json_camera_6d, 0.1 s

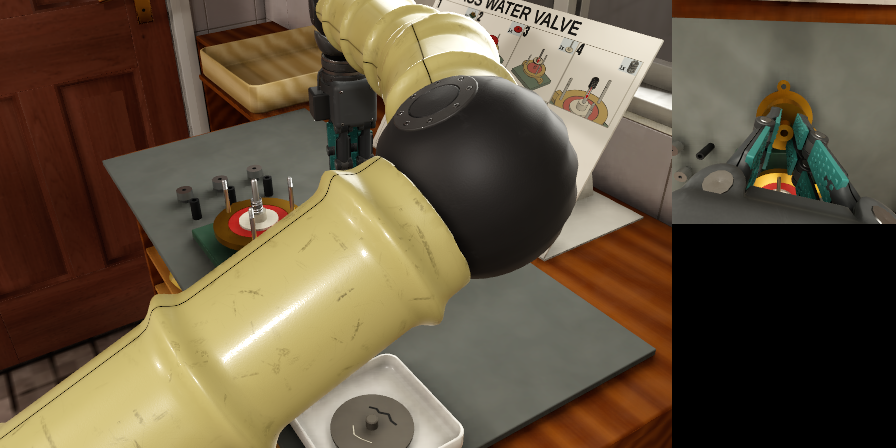R 21 -67 927, 4 84 54, 25 51 -82, 18. Camera 1405, -5 -84 -53
{"arm": {"position": [0.021, -0.067, 0.927], "rotation": [0.966, -0.172, 0.191, 0.253, 0.510, -0.822], "gripper": 0.018}}

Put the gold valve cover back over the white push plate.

{"arm": {"position": [0.018, -0.102, 0.906], "rotation": [0.966, -0.173, 0.190, 0.253, 0.511, -0.821], "gripper": 0.000}}
